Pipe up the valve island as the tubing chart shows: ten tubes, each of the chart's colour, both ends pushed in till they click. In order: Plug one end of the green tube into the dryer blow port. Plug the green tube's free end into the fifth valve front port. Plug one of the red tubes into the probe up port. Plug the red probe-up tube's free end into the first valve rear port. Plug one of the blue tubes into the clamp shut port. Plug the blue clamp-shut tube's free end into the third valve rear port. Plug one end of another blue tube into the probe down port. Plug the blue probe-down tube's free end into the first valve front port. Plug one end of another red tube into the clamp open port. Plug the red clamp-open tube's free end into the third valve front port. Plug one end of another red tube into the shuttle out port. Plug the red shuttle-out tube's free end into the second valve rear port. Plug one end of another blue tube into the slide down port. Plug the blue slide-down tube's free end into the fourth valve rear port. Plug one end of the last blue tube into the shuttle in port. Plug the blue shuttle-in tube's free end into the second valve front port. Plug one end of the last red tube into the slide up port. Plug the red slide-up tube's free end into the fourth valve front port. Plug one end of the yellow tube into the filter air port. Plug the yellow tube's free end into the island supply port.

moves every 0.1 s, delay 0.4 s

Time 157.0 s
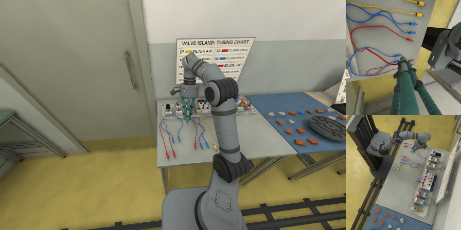C544 R521620368500596472585485450014e543557335 E495544

R495493526518497501500
R495494527518497500500
R494494528519497501500
R494495528519497501500
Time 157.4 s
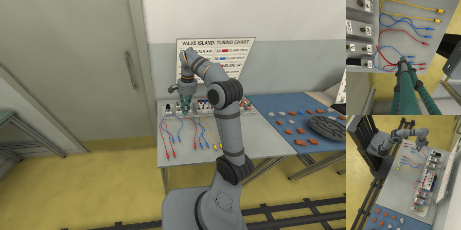C544 R518617379501600498587499451014e544554329 E495544

R495497529518497501500
R495502532518497502500
R495512533519497502500
R495521531518497502500
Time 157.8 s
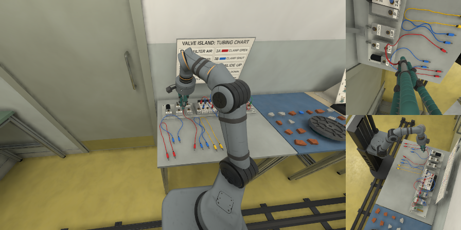C544 R516615391500597525589512456014e546553323 E495544

R495530524515497502500
R497537518510498501500
R498534511505499501500
R499525507
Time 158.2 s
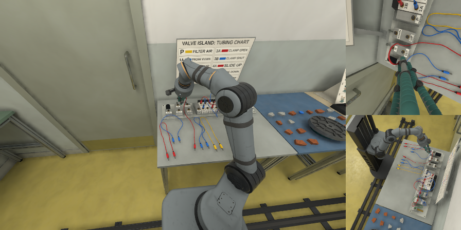C544 R513619405497587550590524464014e549554320 E495544

R501514503
hold
hold
hold
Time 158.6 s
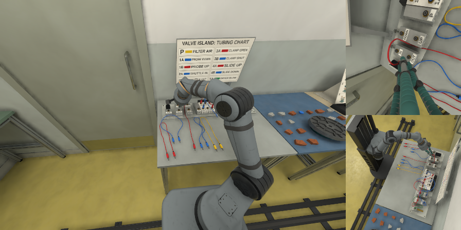C544 R512633411495582558590529468014e548558321 E495544

hold
hold
hold
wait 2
R500501500
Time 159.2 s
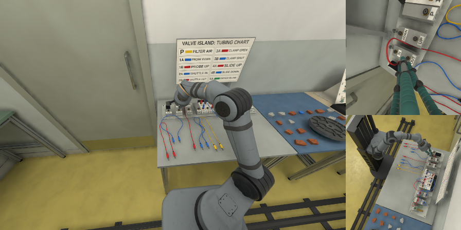C544 R512634411495582557590528468014e548559322 E495544

R500503500501500501500
R500505500
R500505500500500502500
R500505500
R500505499
R500505499
R500505500
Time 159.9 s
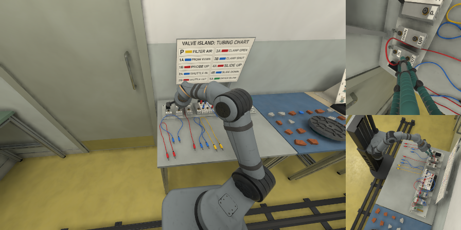C544 R512635411493581558590530468014e549559321 E495544

R500505500
R500505500
R500504500
R500506500
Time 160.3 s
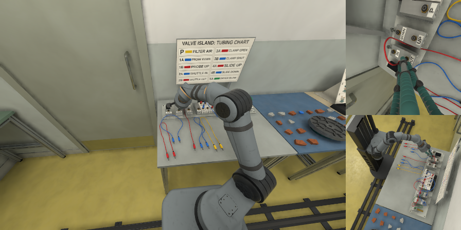C544 R512638411493581558590531468014e549560322 E495544

R500506500
R500507500e499506501
R500509500
R500508500
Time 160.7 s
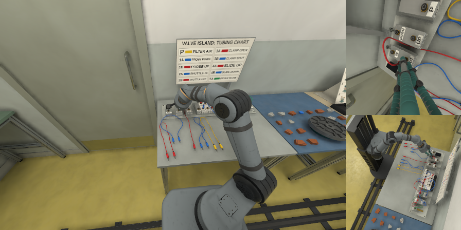C544 R512639411493581558590531468014e549561322 E495544

R500509500
R500511500
R500501501499500500500
hold
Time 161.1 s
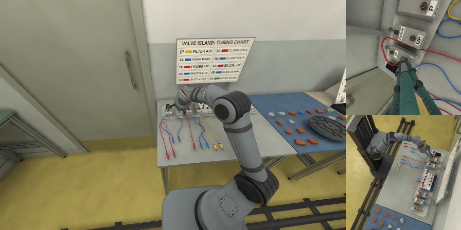C544 R512640411493580559590531469014e549562322 E495544

hold
hold
hold
hold
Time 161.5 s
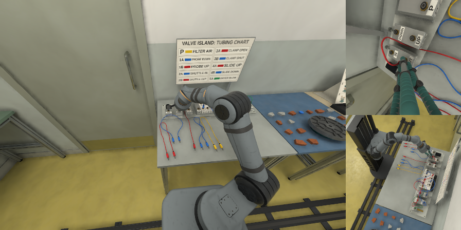C544 R513640411492581558590531468014e549562321 E495544

R500504500499500500500
R500508499
R500512498
R500515498
R500518498
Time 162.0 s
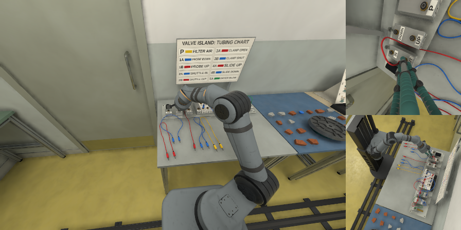C544 R512640411492581558590531468014e549562322 E495544

R500521498
hold
R501518497496500499500
hold
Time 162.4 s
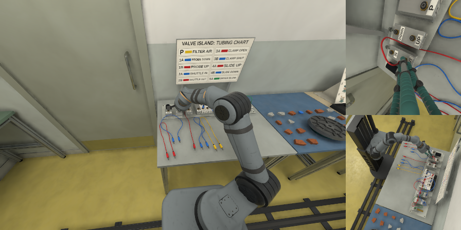C544 R512642411492580559590532469014e548562322 E495544

hold
R500512498
R500507499
R500503500
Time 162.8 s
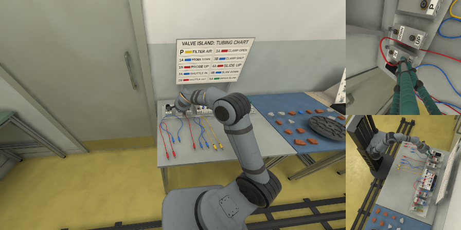C544 R512642411492579561590533470014e549563322 E495544

R500500500
R500499500
hold
hold
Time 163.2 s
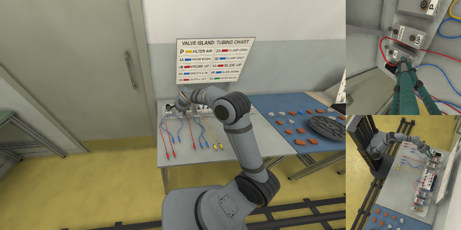C544 R512641411492581559590531469014e548562322 E495544

R500499500500500500513
hold
hold
hold
hold
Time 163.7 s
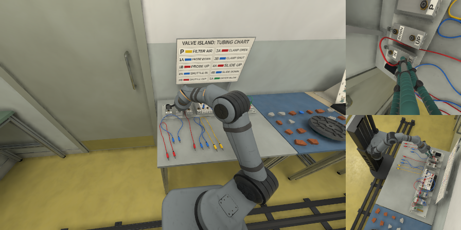C544 R512641411493581557590530468015e548562322 E495544

hold
R501493494
R502480485
R504469476499500500500
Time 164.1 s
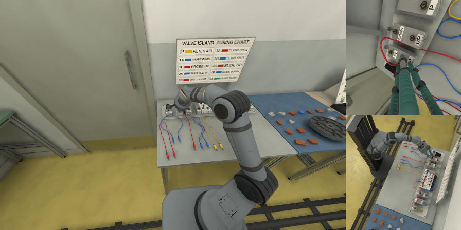C544 R512641411493581558590530468028e548562322 E495544

R507465468497501500500
R509470466493502499500
R511478467486503498500
R512486471482503498500
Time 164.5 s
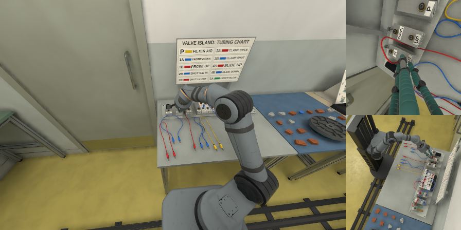C544 R513633405493581557590531468027e551557317 E495544

R511492473480503499500
R512497474480503499500
R512500476480503499500
R512503478481504499500
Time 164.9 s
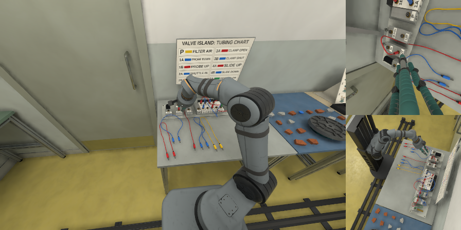C544 R518623391496590543589523461027e555551311 E495544

R511504479481504499500
R511505479481503499500
R511507480480503499500
R511509480480503500500
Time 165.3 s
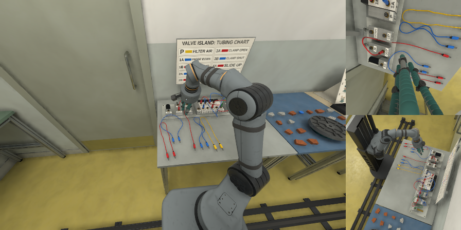C544 R523622382497598520588512453027e554551317 E495544

R510512481481503500500
R511513482481503500500
R510515482481503501500
R511518482481503501500
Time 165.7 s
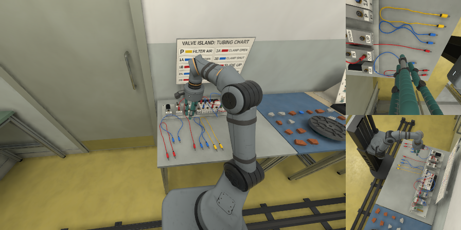C544 R528624373498600492585497448027e552554326 E495544

R511520481481503501500
R510521482483502501500
R509520484487502501500
R507514488491502500500
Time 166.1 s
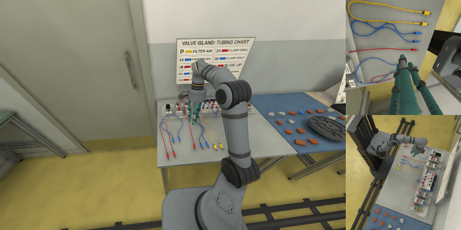C544 R533631364496592462583482447027e552559336 E495544

R504506495496501500500
hold
hold
hold
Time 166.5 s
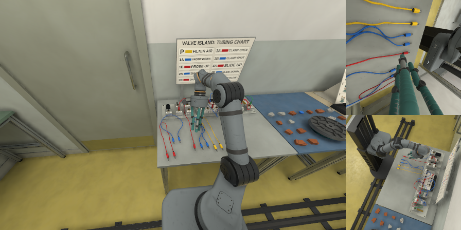C544 R537639357493582444581472449027e554565343 E495544

hold
R497506491494497501500
R495512482488494501500e492515513
R494514479484492501500e488520517
R495514480483492500500
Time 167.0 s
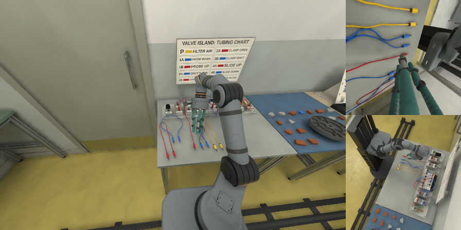C544 R537639357493582443581472449027e554565344 E495544

R495518482484492500500
R495521484486493500500
R498519489492496500500
R499515494
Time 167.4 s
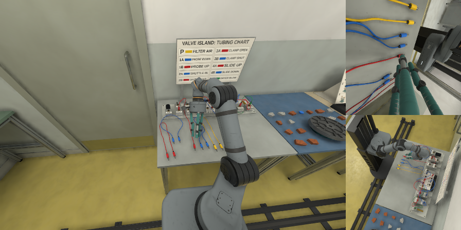C544 R535644349499568427586463465027e549573351 E495544

R500508498500500500500
R500502500
hold
hold
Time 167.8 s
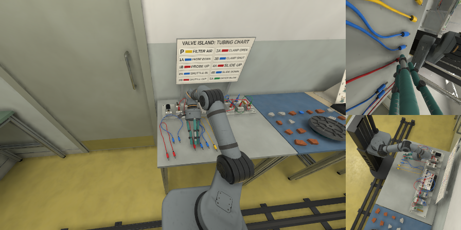C544 R534653344504557418588459476027e544581356 E495544

hold
R500501500500500500472
R500502500
hold
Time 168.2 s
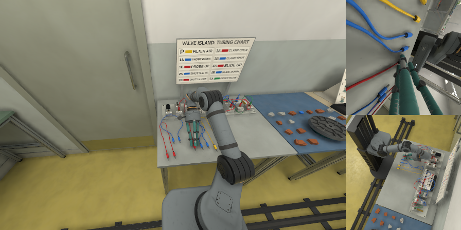C544 R534653344504557418588459476027e544581356 E495544

R501501500
hold
hold
hold
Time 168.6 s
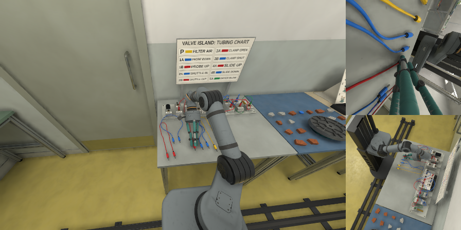C544 R534653344504557418588459476016e545581356 E495544

hold
hold
hold
R500484500502500500500
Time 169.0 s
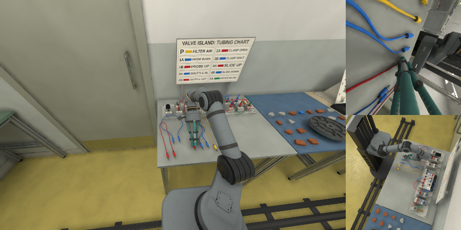C544 R534654344504557418588459476014e545581356 E495544

R500466500504500500500
R501455502508500500500
R503451507511499500500
R506454517513499500500
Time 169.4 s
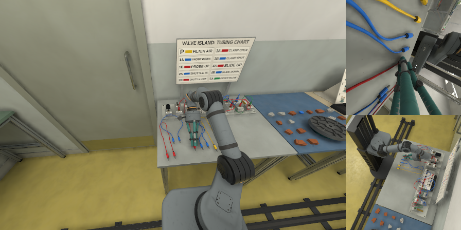C544 R534649344504559419588460475014e545579355 E495544

R509460527515499500500
R513471535516499501500
R515481539517499501500
R515488540518499500500
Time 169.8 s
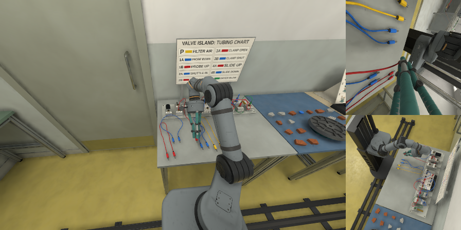C544 R535631348504572430589465469014e547564345 E495544

R514491539519499500500e510499496
R514492538520499501500
R515492537520499501500
R514492536520499502500
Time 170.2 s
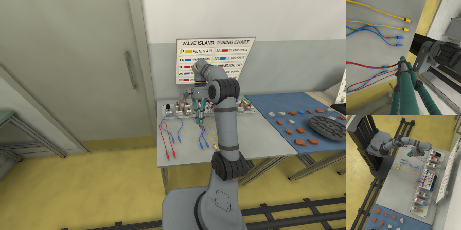C544 R541621364503587451589476462014e549559343 E495544

R514492536520499502500
R514493536520500502500
R514493536520500501500
R514493537520499501500
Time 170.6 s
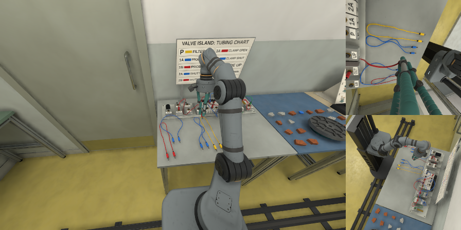C544 R547618379502597477590488459014e554559340 E495544

R514493537520499502500
R515494538520499502500
R516495540521499502500
R516497542521499502500e518505489
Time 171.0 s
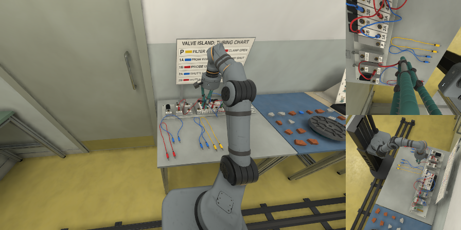C544 R553616395500600505591502458014e560558335 E495544

R516500543520499502500
R516511543519499502500
R515523540518499502500
R512532532515499502500
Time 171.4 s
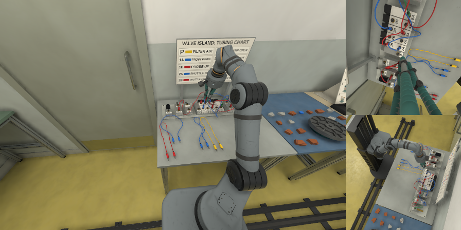C544 R559614411498595533591516461014e567558331 E495544

R509536524510499502500
R506532516506500501500
R503525510
R501514504
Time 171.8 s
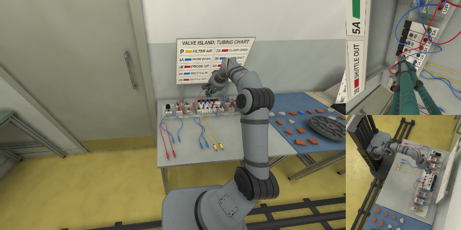C544 R566624429495583555591527468014e573563330 E495544

hold
hold
hold
hold
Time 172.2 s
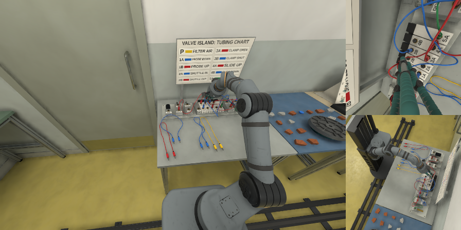C544 R567633433494581558590529469014e575568331 E495544

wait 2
R500501501
R499502501
R499503500
R499504500
R499504500
R499504500
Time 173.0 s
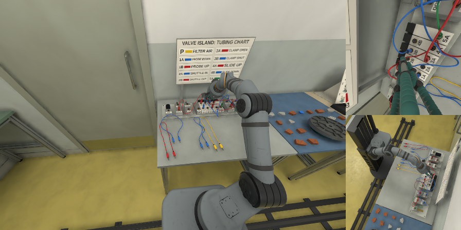C544 R567633433494581558590529469014e574568332 E495544

R499504500
R500505500
R500506500
R500505500
